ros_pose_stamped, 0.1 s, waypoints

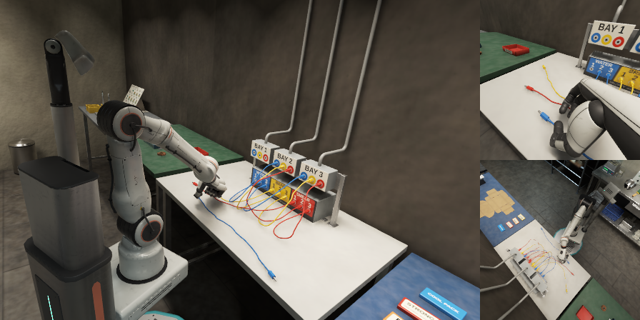R 499 85 38, 4 46 -89, 99 -10 0, 9, tips 24 45 155, 25 89 157, 9 61 105, -14 57 94, -30 55 84. Base. Camera -457 -654 686, 81 47 -35, 52 -85 9
pose: {position: {x: 0.4989, y: 0.0854, z: 0.0379}, orientation: {x: -0.721, y: -0.651, z: -0.175, w: 0.160}}
gripper: {position: 0.0085}
thumb: {thumb_x: 0.0241, thumb_y: 0.0452, thumb_z: 0.1546}
index: {index_x: 0.0247, index_y: 0.0887, index_z: 0.1570}
middle: {middle_x: 0.0088, middle_y: 0.0614, middle_z: 0.1053}
ring: {ring_x: -0.0139, ring_y: 0.0569, ring_z: 0.0940}
little: {little_x: -0.0303, little_y: 0.0554, little_z: 0.0844}
base: {forward: 0.0000, left: 0.0000, turn_left: 0.000}

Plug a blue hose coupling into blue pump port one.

pose: {position: {x: 0.4994, y: 0.0897, z: 0.0305}, orientation: {x: -0.711, y: -0.659, z: -0.175, w: 0.170}}
gripper: {position: 0.0086}
thumb: {thumb_x: 0.0242, thumb_y: 0.0445, thumb_z: 0.1540}
index: {index_x: 0.0241, index_y: 0.0889, index_z: 0.1563}
middle: {middle_x: 0.0084, middle_y: 0.0617, middle_z: 0.1049}
ring: {ring_x: -0.0137, ring_y: 0.0573, ring_z: 0.0941}
little: {little_x: -0.0294, little_y: 0.0551, little_z: 0.0840}
base: {forward: -0.0005, left: 0.0001, turn_left: 0.000}
